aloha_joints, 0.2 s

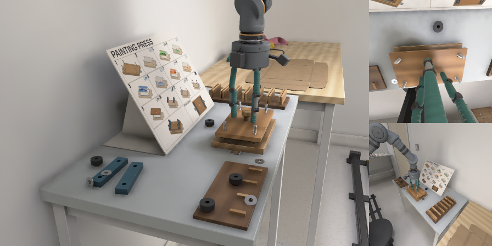R joints 27 -7 40 101 -11 44 -71, 562 -205 67, 1 0 -100, 63 -78 0, 58. Torso joints 731. Base. Camera 386 721 416, 34 -86 -37, -93 -36 -2
[0.474, -0.120, 0.706, 1.769, -0.195, 0.769, -1.236, 0.46, 0.731, 0.000, 0.000, 0.000]

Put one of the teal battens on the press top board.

[0.475, -0.121, 0.669, 1.764, -0.209, 0.818, -1.249, 0.46, 0.731, 0.000, 0.000, 0.000]
